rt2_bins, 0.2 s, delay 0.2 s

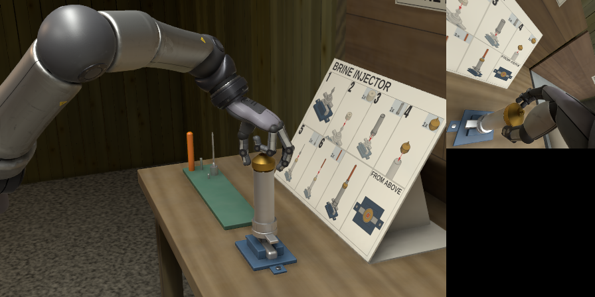R 472 -314 177, 0 1 -100, 55 -84 -1, 46, tips 13 10 104, 20 69 106, 5 69 105, -8 34 54. Base. Camera -136 -1048 541, 55 77 -34, 80 -59 -4

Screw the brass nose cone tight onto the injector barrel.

0 128 129 128 127 129 208 109 128 128 128 128 128 128 128 128 128 128 128 128 128 128 128
